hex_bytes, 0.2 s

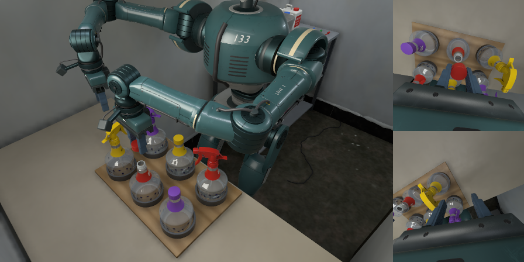R -319 496 726, 0 100 0, -51 0 86, 59. L -170 516 536, 0 100 0, -70 0 72, 32. Base. Camera 748, -1 65 76, 100 1 0

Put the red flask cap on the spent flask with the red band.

80080080080080080075A81D7EA9257C58927F4FFF800800800
